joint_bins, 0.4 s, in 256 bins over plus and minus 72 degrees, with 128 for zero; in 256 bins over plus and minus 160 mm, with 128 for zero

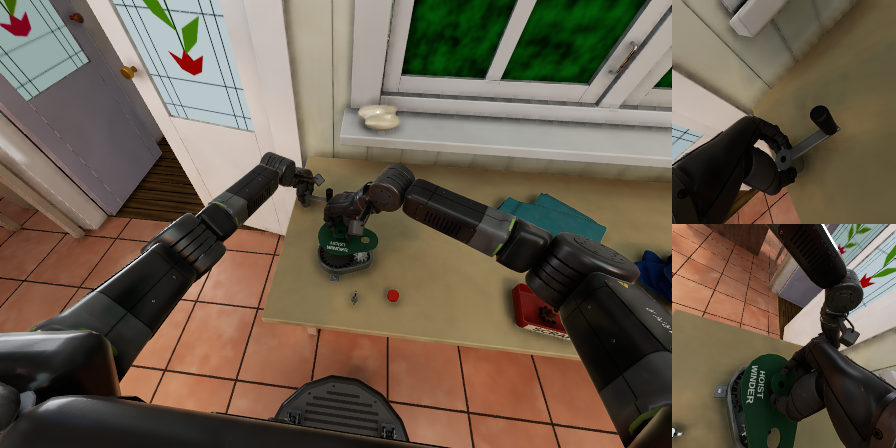R joints 63 19 -77 84 65 -53 -3, 486 50 123, 0 0 -100, 43 90 0, 17, tips 15 24 124, 15 67 125, 6 45 62, -10 43 55, -22 42 50. L joints 56 14 -49 39 40 -44 9, 675 185 39, -1 0 -100, -99 17 1, 23, tips 15 -28 124, 24 -65 125, 5 -66 125, -10 -43 56, -22 -42 51. Torso joints 334. Base. Head 7 51. Camera 76 10 679, 61 8 -79, 12 -99 0

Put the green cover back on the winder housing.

128 127 128 128 127 128 129 5 128 128 128 128 128 128 128 128 128 128 128 128 128 128 128 128 128 128 128 128 128 128 23 128 128 128 128 128 128 128 128 128 128 128 128 128 128 128 128 128 128 128 128 128
